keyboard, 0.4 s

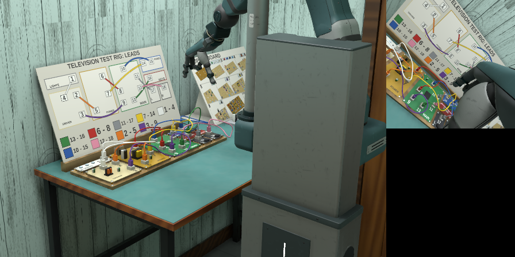R 17 389 1717, 7 99 9, -75 -1 66, 72, tips 15 -12 123, 15 106 124, 6 44 75. Base. Camera 698, 0 31 95, 100 0 0

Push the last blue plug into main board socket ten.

> d15 r19 s18 k3 e7 j3 x1
